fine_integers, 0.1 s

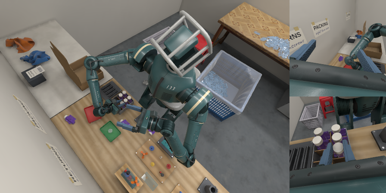R 263 -180 92, -86 0 -51, -1 100 2, 26. L 401 12 433, 47 -88 -7, -84 -42 -34, 110. Base. Camera 576 217 1098, -41 -28 -87, -71 70 11
26340,-17966,9198,256,-21051,-185,2622,40112,1171,43303,15086,-13085,17373,11000,0,0,0

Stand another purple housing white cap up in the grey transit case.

26310,-18012,9034,273,-21081,-184,0,40109,1178,43306,15087,-13081,17371,11000,-2,-2,0
